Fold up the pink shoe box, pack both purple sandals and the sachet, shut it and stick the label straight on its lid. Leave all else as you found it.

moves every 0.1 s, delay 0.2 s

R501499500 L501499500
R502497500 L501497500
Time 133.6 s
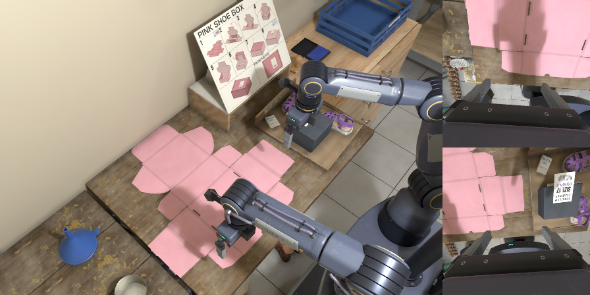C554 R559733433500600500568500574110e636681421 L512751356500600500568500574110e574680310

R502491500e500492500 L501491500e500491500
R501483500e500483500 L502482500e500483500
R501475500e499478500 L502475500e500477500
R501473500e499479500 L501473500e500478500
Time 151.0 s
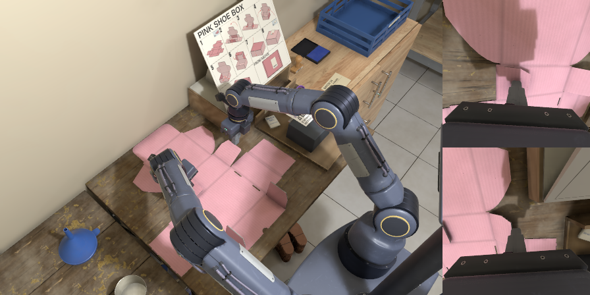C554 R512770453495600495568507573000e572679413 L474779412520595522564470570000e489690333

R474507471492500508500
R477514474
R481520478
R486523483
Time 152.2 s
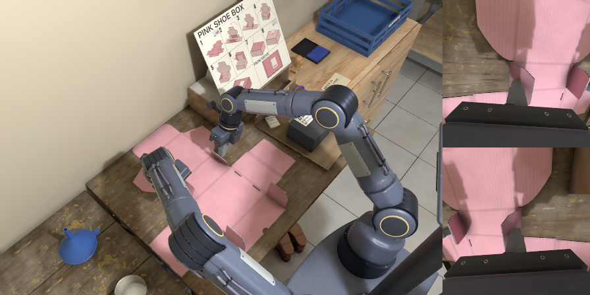C554 R503768441485598484566522572000e572679412 L468771405516597518565476572000e490686328

R538490460509501500500 L495475497489501505500
R538500456508501503500 L502483506488501502500
R539501454508500503500 L507492510488500499500
R538501454508500503500 L508497511489500498500
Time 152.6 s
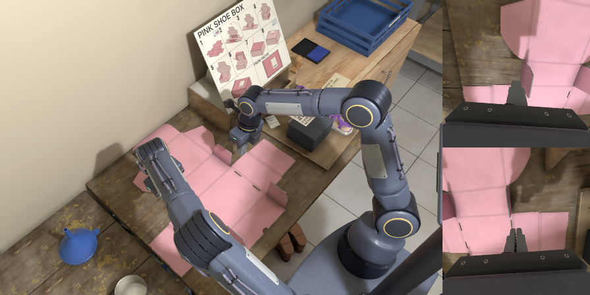C554 R519759432490599498567509574009e586664400 L463762400509599506567489573003e493683329

R536501454507500503500 L506498508491501498500
R533501459506500503500 L505498505495501498500
R530501464506501503500 L503500503497500499500
R524501470505501502500 L502500501
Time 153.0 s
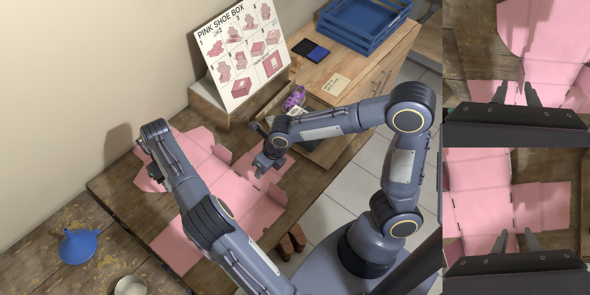C554 R535759414484598509567504574036e604655390 L465759404512599491567499574036e495690341

R518501478503500501500
R512501485502500501500
R508500491
R504499495501500500500
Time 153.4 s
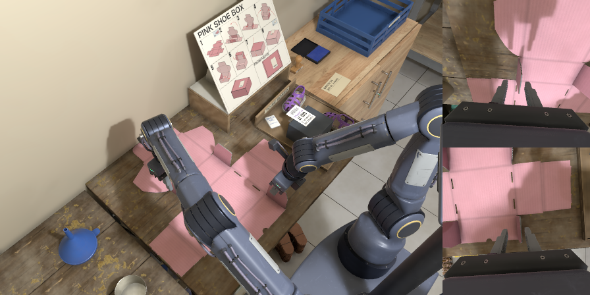C554 R545760401481597516567501574036e616653386 L466759405513598488567500574036e496692344

hold
hold
hold
R500509502 L503509499
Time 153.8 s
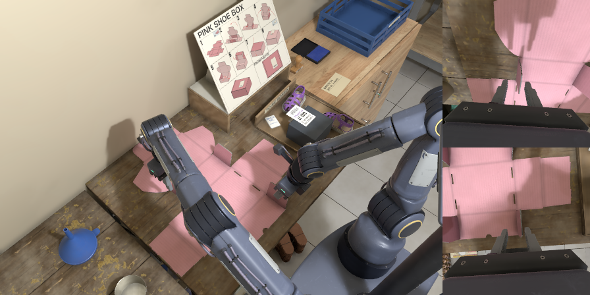C554 R547760399480596518567500574036e618653385 L466760405513598488567500574036e496692344

R498519505e476500493 L504518499
R497524506 L504524497
R496523504500500500500 L504523497
R498519503 L504519497
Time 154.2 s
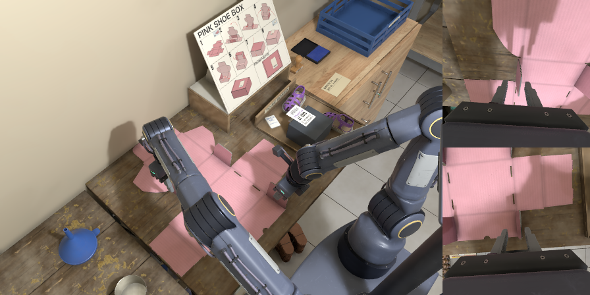C554 R546764400481597517567500574036e614653384 L467763405513598488567500574036e495693344

R499513502500500500464 L503513498501500500464
R500506501 L502506498
hold
hold
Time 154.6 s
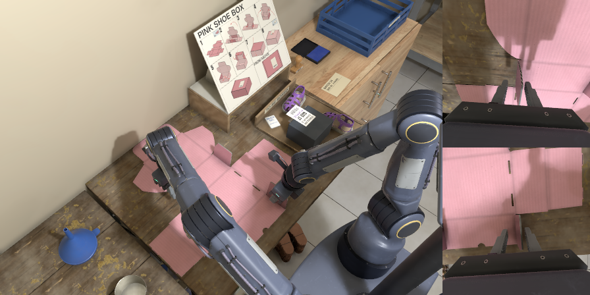C554 R545772402481597517568500574036e604654382 L468772404513598488567500574036e494693343

hold
hold
R500499499499500499500 L500499499500500501500
R499498501495500495500 L501497498504500505500
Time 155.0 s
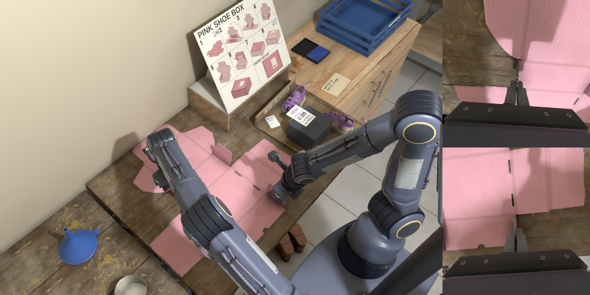C554 R545772402481597517567500574002e603654382 L468772404513599489567500574003e494693343

R498496503491500489500 L503495496510500511500
R496494506485500483500 L506493494515500517500
R493493507481501479500 L508493492519500521500
R491493508478501478500 L509493490521500523500
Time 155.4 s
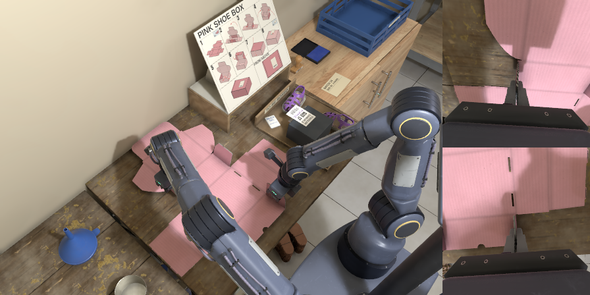C554 R544771403488599511567500574002e602655386 L468771404505600495567500574003e496687339

R490494508478501478500 L511494489521501523500
R491496508480501480500 L511495490519501521500
R492498507484501483500 L511498492516501517500
R494499506488501487500 L510499494512501512500
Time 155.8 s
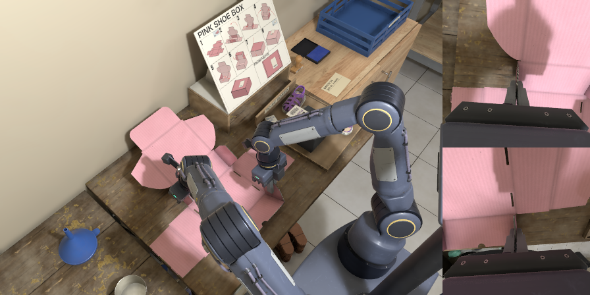C554 R540768406520596481567500574002e586663397 L471768400472593524566501575003e508669325

R496500504492501491500 L508500495507501508500e536493516
R497501502496501495520 L506500497503501504520e523498512
Le509500505
hold
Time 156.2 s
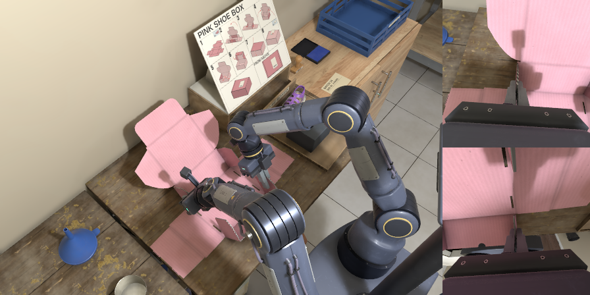C554 R538767408540584464567501574002e574673404 L474767398455579540566500575003e527662329

hold
L500500500
hold
hold
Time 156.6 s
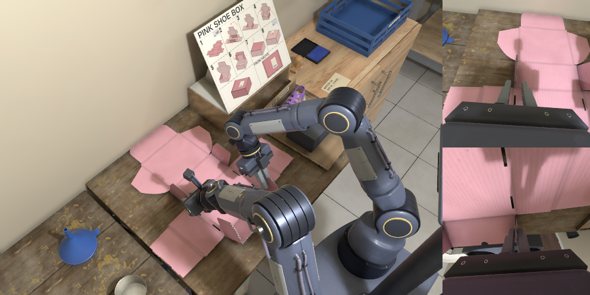C554 R537768409541583463567501574015e572674404 L475768397454579541567500574023e530662330

hold
R499495500501499501500 L501495499499500499500
R496489503503496504500 L502486498496500496500
R492484504504494506500 L502477497494500494500
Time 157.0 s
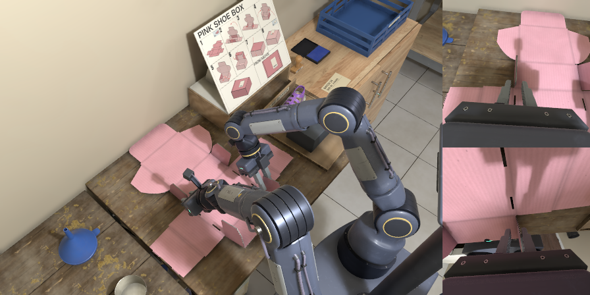C554 R537768409540584463567500574022e572674404 L475768398454579541567500574023e529662330

R491482505504494506500 L503475496493500493500
R491483505504491507500 L501476500493500492500
R486491506503481509500 L486479514491500490500
R481501506503471511478 L470485528490500488478
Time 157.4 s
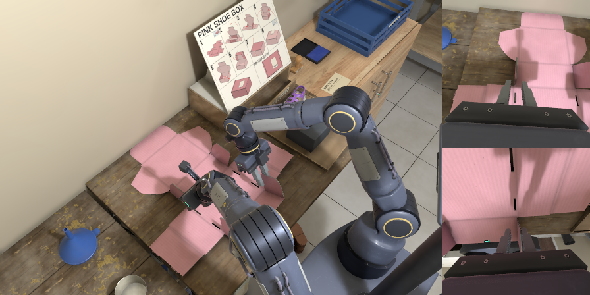C554 R534763410537588469562501578022e575671402 L475760397460585535567501574023e519661318

R478508506502465511500 L462499536489501488500
R478510505502464511500 L464511535489501488500
R480511504502464511500 L473522526490500489500
R482515503502464512500 L481529518491500490500
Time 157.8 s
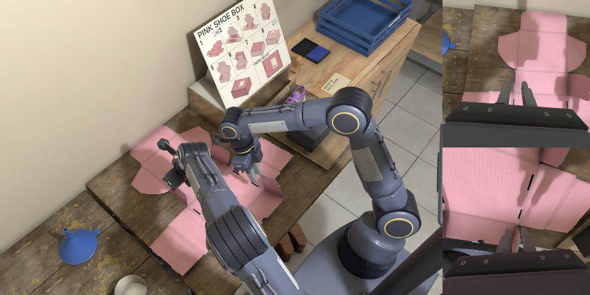C554 R527762413532594485529505595022e575670401 L465755406475594523567500574023e507670325

R486523502503464513500 L490530509493500492500
R490528502503467513500 L496525504495500494500
R494525501502474510500 L499517501497500497500
R498518500501483507500 L500510500498500498500
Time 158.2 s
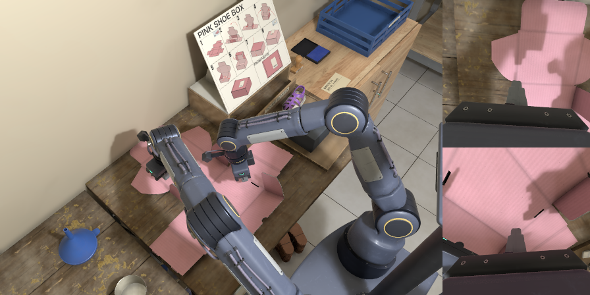C554 R519769415519598502478503597000e574671401 L457766414490599510567500574000e497687341

R500509499501492504500
hold
hold
hold
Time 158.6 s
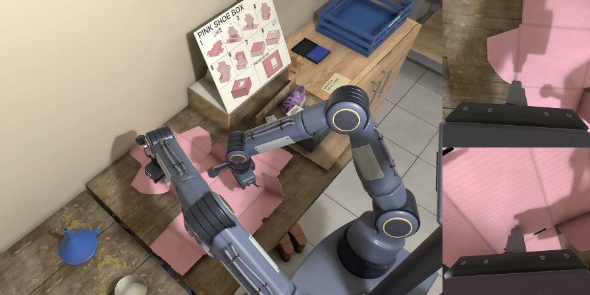C554 R517777415507599507452497588000e575671403 L456771415494600506567499574000e496693344

R499504502500499500500 L501502496499498501500
R498509504500497500500 L502505492499496501500
R499513503 L503504492
R500513501 L505500494
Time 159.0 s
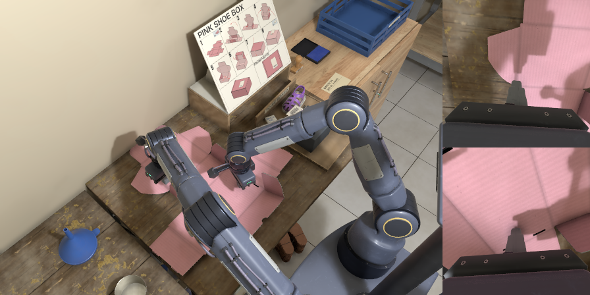C554 R517778415507599508451497587000e575671403 L456772414493600505566501575000e496692344

R501509500500500500500 L507493494502500501500
L509487493503500503500
R501509500 L513479489504500505500
L518474485505500506500
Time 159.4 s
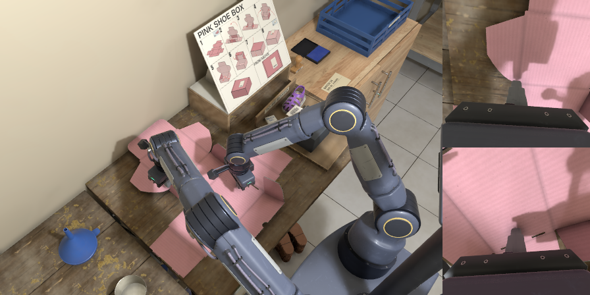C554 R516780416506599508449497586000e573673404 L458771411492599507565500576000e496689342

L523475480506500507500
L526480477506500507500
L529488476505500506500
L530495474505500506500
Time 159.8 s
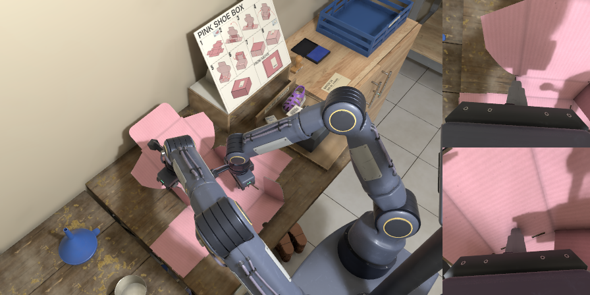C554 R516780416507599508449497586000e573673404 L465761405482597515565500576000e503676331

L530503473505500506500
L529508474505500506500
L523510481503500504500
R501509500499500501500 L515509487502500503500
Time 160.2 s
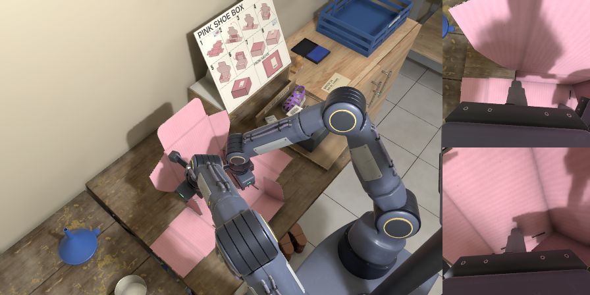C554 R516780416507599508449497586000e573673404 L477758395472593524565500576000e513664319

R501510500492500506500 L507505494
R501509500485500512500 L503503497
R501508500483500515500
R501507500485501514500 L501502499
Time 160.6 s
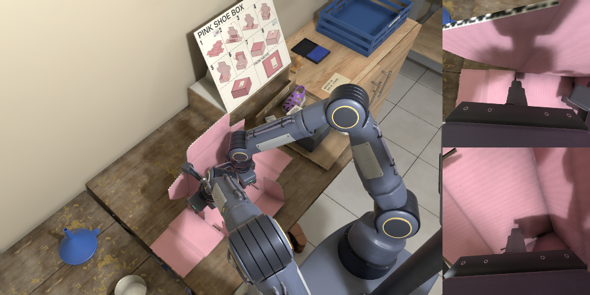C554 R516780416500600500449500586000e576673407 L482761391468591527565500576000e518660315

R500508500490501509500 L500498500
L502493498498500498500
L516487485495500494500
L534485470492500490500
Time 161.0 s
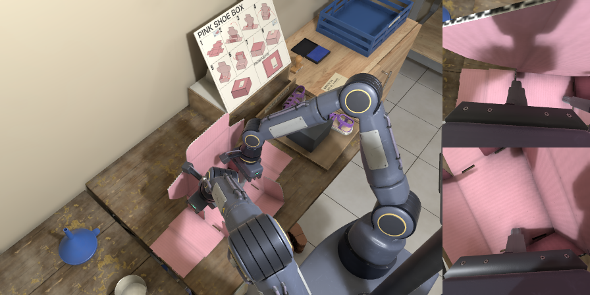C554 R516780416485597482449508586000e586674418 L482760391468591526565500576000e518660315

L545489461491500490500
L548494460492500491500
L548497460494500493500
L548498460495500494500
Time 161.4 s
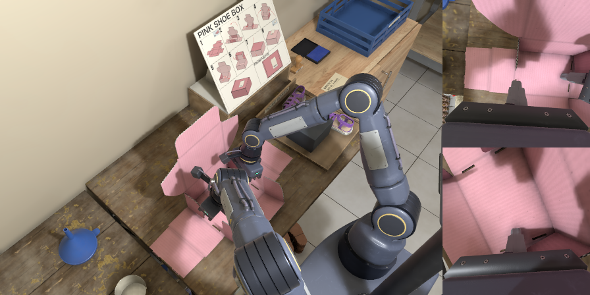C554 R516780416485597482449508586000e586674418 L496755379480596517565501576000e520658306

L547500460495500495500
L545504462495500495500
L533518471497500496500
L518531484498500497500
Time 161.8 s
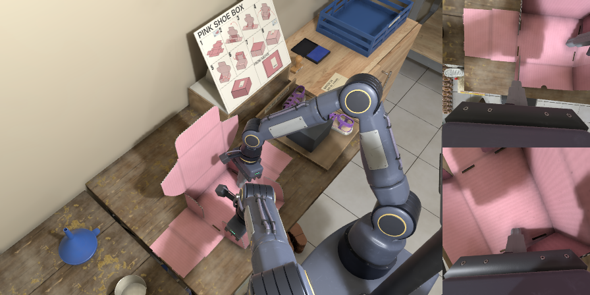C554 R516780416485597482449508586000e586674418 L516755363487599510565501576000e525655292

L507533494
L502527499
L501519500
L500511500
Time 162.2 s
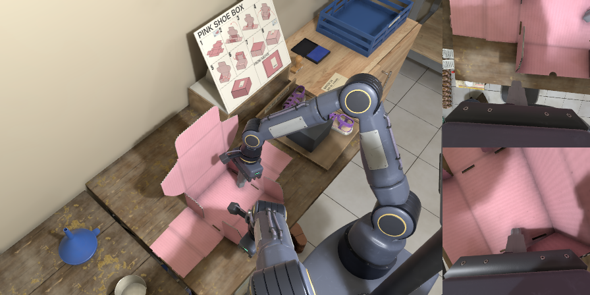C554 R516780416485597482449508586000e586674418 L523766357490599508565500576000e526655293

L500505500
hold
hold
hold
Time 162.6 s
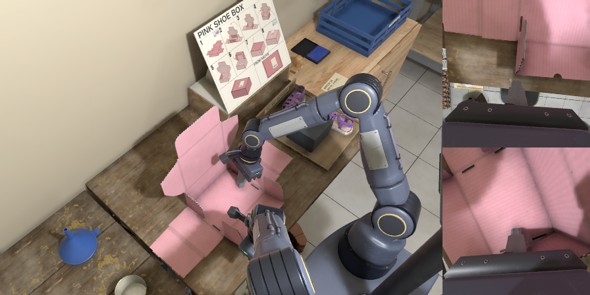C554 R516780416485597482449508586000e586674418 L523771357491599508565500576000e525656299

hold
hold
hold
L499500500
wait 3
L497500503
L493500505500499500500
L491495507499499499500
L490488508498500498500
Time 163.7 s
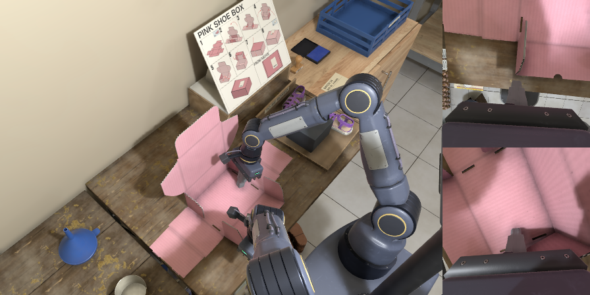C554 R516780416485597482449507586000e586674418 L522771357491599508565500576000e524656299

L487481512496500496500
L483479515495500494500
L479481518495500494500
L476485521495500494500
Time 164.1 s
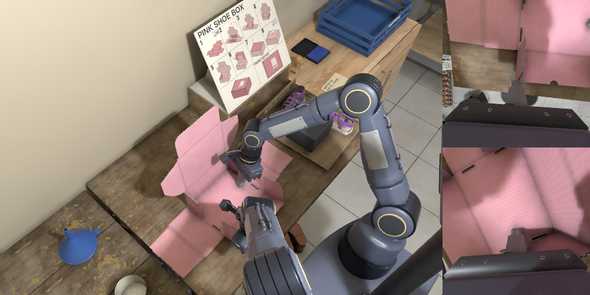C554 R516780416485597483449507586000e586674418 L518766361494600505564501577000e523656299

L474491522495500494500
L472496523495500495500
L472503523495500495500e479514529
L474508522496500495500
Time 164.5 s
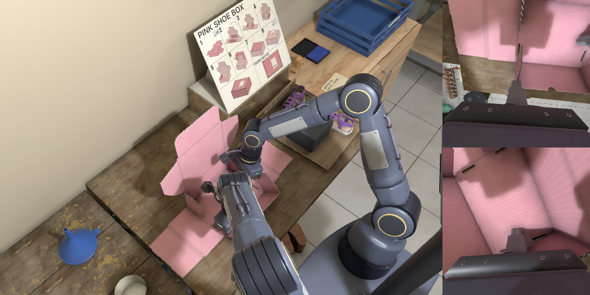C554 R516780416484597483449507586000e586674418 L509759368503600497564500577000e518658305

L479510518497500496500
R501509499499499500500 L486509512497500497500
R501509499498493503500 L493506506
R501509499496488507500
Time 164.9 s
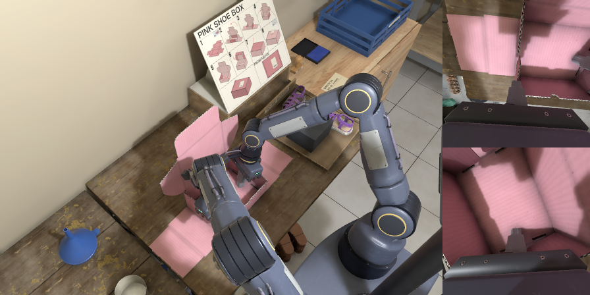C554 R516780416485597483449507586000e586674418 L498761377511599491565500576000e510664316

R501509499496485509500
R501509500496485509500 L499503500
R500509500497490506500 L501499499
L499493495501500502500
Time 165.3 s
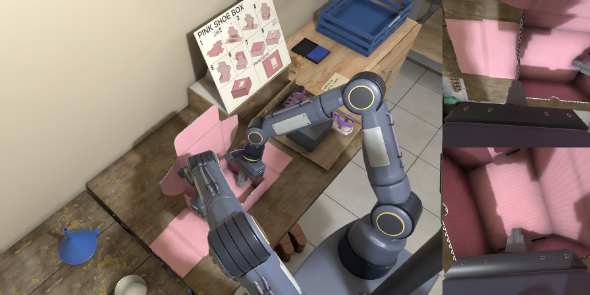C554 R517780416479595477437505578000e590676422 L497761378512599489565500576000e509666319

L482488482501500505500
L463487468501500508500
L451495461501500508500
L449504461501500507500
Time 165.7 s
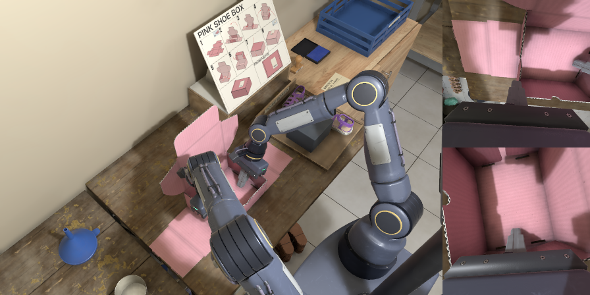C554 R517779416476593473431503572000e592677425 L495759375509599490565502576000e510664315

L449512462500500506500
L450515464500500506500
L456518469500500505500
L464521474500500504500
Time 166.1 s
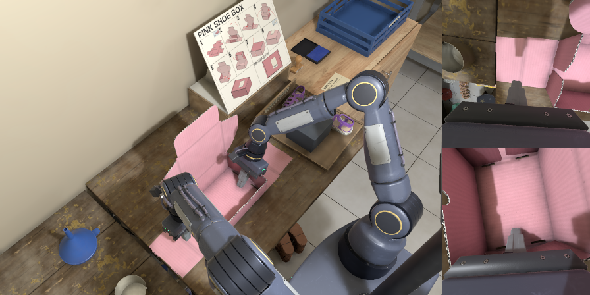C554 R517780416476593473431503572000e592677425 L474759359499600492564507576000e509663305

L478524484
L492524494
L498519499500500501500
L500513500
